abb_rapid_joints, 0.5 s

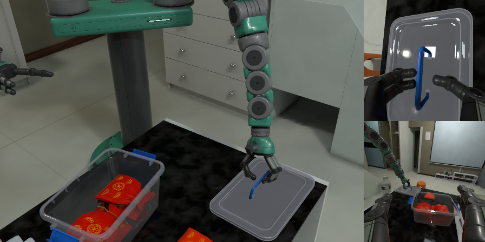R joints 30 21 24 26 46 24 -83, 577 -293 808, 56 82 -10, 83 -54 15, 126, tips 0 -75 146, 12 74 147, -12 74 147. L joints 30 30 -10 15 54 4 -23, 780 366 469, 42 -9 -90, -72 -64 -27, 27, tips 0 23 129, 12 -22 131, -12 -22 131. Camera 1625 -3 1273, -84 12 -53, 17 98 -4
T_ROB_R: MoveAbsJ [29.7,21.0,23.7,26.3,46.3,24.1,-82.7], vmax, fine, tool0;
T_ROB_R: g_MoveTo 126.1;
T_ROB_R: Set_thumb [0.0,-74.9,145.6];
T_ROB_R: Set_index [11.5,73.6,146.7];
T_ROB_R: Set_middle [-11.5,73.6,146.7];
T_ROB_L: MoveAbsJ [29.8,30.3,-9.8,14.7,53.6,3.8,-22.7], vmax, fine, tool0;
T_ROB_L: g_MoveTo 27.4;
T_ROB_L: Set_thumb [0.0,23.0,129.5];
T_ROB_L: Set_index [11.5,-21.5,131.0];
T_ROB_L: Set_middle [-11.5,-21.5,131.1];

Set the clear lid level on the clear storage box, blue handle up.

T_ROB_L: MoveAbsJ [29.8,30.1,-9.8,14.9,53.7,3.9,-22.6], vmax, fine, tool0;
T_ROB_L: g_MoveTo 27.5;
T_ROB_L: Set_thumb [0.0,22.9,129.7];
T_ROB_L: Set_index [11.5,-21.4,130.9];
T_ROB_L: Set_middle [-11.5,-21.0,131.0];
